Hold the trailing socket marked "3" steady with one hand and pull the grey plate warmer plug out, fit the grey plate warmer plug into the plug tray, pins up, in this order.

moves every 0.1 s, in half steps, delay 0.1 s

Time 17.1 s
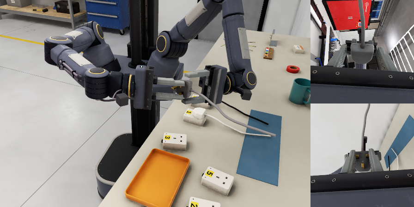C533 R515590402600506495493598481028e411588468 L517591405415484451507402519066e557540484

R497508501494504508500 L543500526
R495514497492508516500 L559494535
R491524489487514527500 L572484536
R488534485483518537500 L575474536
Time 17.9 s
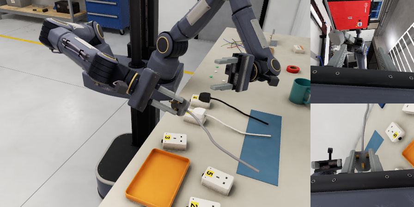C533 R511604395582546467444576468028e411571473 L540584416415484450507402519066e560537491

R480542479478524548500 L508492506
R478542478476524549500
R477540480478524548500
R476540482478524548500
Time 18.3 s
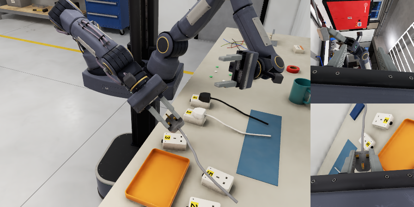C533 R507614390555563446417546469028e424557480 L541583416415484451507402519066e560537491

R476538482478524548500
R478536483478524548500
R480538484480524544500
R483542486481522538500
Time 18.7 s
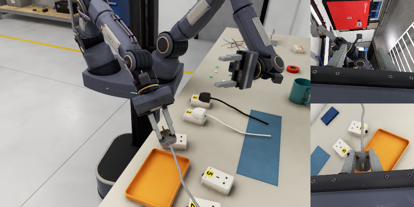C533 R503621386528567431404517478028e448553489 L541583416415484451507402519066e560537491

R487550491485516529500
R492556494489510519500
R494562498
R496558502498502503500
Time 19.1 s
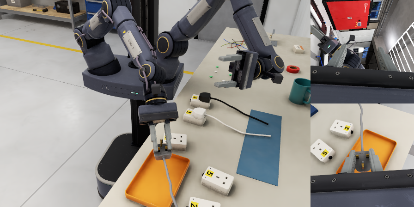C533 R501633384512564424401500485028e463561492 L541583416415484451507402519066e560537491

R498542503
R499526504
hold
hold
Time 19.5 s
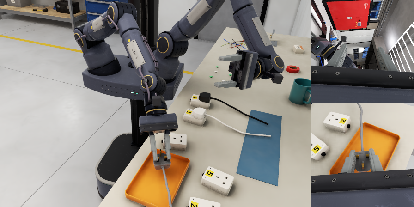C533 R501639384511564424401500485028e466564492 L541583416415484451507402519066e560537491

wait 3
R499498502
R499502502
R498508503
R496516502
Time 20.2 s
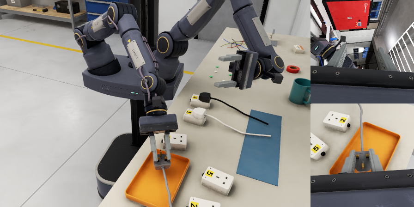C533 R501640384511564424401500485028e466565492 L541583416415484451507402519066e560537491

R497522501500500500500
R497522501
R498518503
R498512503
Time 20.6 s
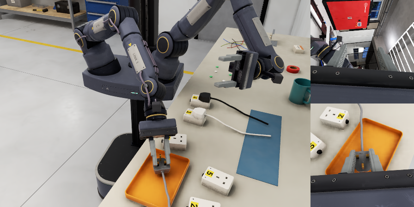C533 R501645384511564424401500485028e467568491 L541583416415484451507402519066e560537491

R499506502
R499502502
hold
hold
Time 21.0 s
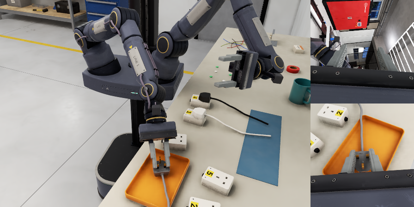C533 R501646384511564424401500485028e468568491 L541583416415484451507402519066e560537491

R499502504
R499506504
R499498502
hold
hold
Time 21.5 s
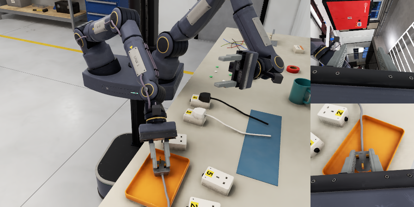C533 R501646384511564424401500485028e468569491 L541583416415484451507402519066e560537491

hold
hold
hold
R499498504500500500520
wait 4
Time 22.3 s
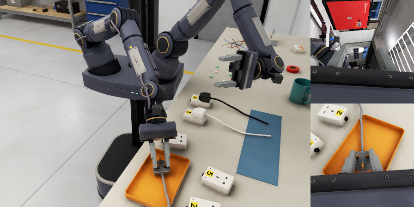C533 R501646384511564424401500485042e468568491 L541583416415484451507402519066e560537491

hold
R498496503
R497488508
R497478512
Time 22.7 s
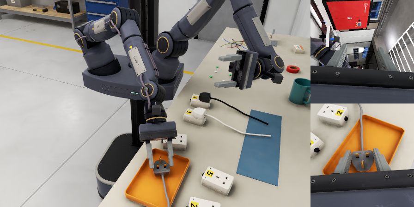C533 R501646384511564424401500485048e468568491 L541583416415484451507402519066e560537491

R496460524
R495440535
R495426543
R493422543
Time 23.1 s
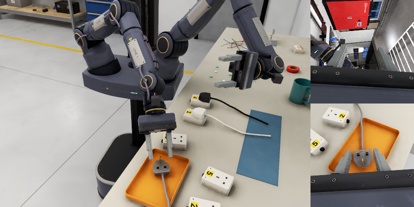C533 R500635391511564424401500485048e467557498 L541583416415484451507402519066e560537491

R494438534
R495456525
R497478515
R498490506
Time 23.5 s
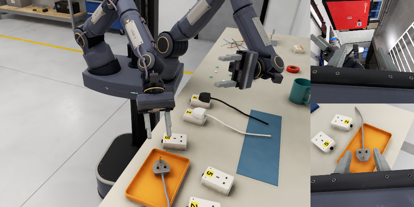C533 R499625396511564424401500485048e464549503 L541583416415484451507402519066e560537491

hold
hold
hold
hold
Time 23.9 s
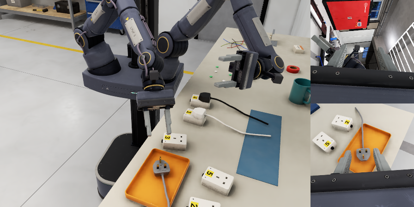C533 R499625396511564424401500485048e464549503 L541583416415484451507402519066e560537491

hold
hold
hold
hold
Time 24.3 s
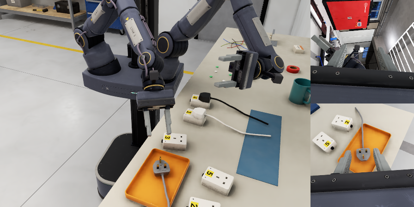C533 R499625396511564424401500485048e464549503 L541583416415484451507402519066e560537491

done
